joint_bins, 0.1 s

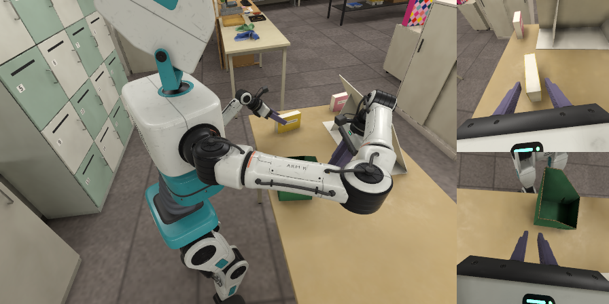R joints 87 54 -84 87 -75 101 -112, 444 -286 169, -25 17 -95, 53 85 1, 26. L joints 16 -5 -3 106 4 -75 170, 603 164 78, 72 -17 -67, -22 -98 0, 65. Torso joints 377. Base. Camera -99 -632 776, 33 69 -65, 85 -51 -11

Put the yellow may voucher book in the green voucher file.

128 128 128 128 128 128 128 51 128 128 128 128 128 128 128 50 128 128 128 128
